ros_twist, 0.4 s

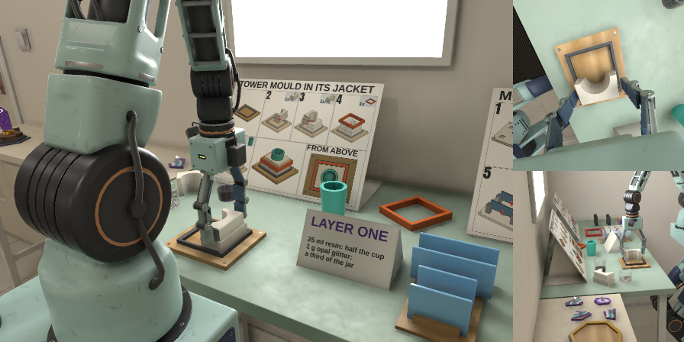R 372 123 855, 0 2 -100, 100 -1 0, 97. Base. Camera -181 -325 1230, 78 51 -36, 53 -85 -6

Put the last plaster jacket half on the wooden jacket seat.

twist: {linear: {x: 0.001, y: 0.000, z: 0.016}, angular: {x: 0.00, y: 0.00, z: 0.00}}
gripper: {position: 0.098}
cmd_vel: {linear: {x: 0.000, y: 0.000}, angular: {z: 0.000}}
